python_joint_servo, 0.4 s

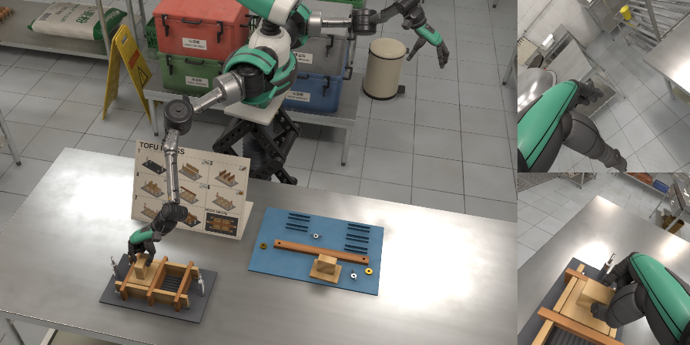R joints 97 127 -116 66 54 -73 130, -105 -837 927, 3 -28 -96, -99 -15 1, 14, tips 15 26 124, 15 64 125, 7 45 62, -10 43 56, -22 42 51. L joints 91 21 -49 82 50 -105 42, 574 90 1274, 0 0 -100, -100 0 0, 96, tips 15 12 123, 21 -106 124, 4 -106 125, -13 -107 122, -28 -104 102. Torso joints 332. Base. Camera 612 -1699 2330, -25 68 -69, 93 36 1
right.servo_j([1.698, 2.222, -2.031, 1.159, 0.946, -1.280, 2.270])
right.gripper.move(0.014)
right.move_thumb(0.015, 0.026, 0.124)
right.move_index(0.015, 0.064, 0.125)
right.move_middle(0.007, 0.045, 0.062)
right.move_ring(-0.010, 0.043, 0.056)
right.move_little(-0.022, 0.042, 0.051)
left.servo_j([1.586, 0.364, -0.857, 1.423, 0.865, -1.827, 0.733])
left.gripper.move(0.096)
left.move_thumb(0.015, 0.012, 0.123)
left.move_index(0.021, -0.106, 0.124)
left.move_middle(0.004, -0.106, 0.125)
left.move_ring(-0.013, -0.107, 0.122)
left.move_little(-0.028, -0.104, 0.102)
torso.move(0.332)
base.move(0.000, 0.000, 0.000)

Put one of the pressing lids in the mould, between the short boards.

right.servo_j([1.794, 2.169, -2.186, 1.065, 0.951, -1.206, 2.299])
right.gripper.move(0.000)
right.move_thumb(0.016, 0.039, 0.121)
right.move_index(0.017, 0.052, 0.121)
right.move_middle(0.007, 0.045, 0.063)
right.move_ring(-0.011, 0.043, 0.055)
left.servo_j([1.586, 0.363, -0.858, 1.421, 0.865, -1.827, 0.732])
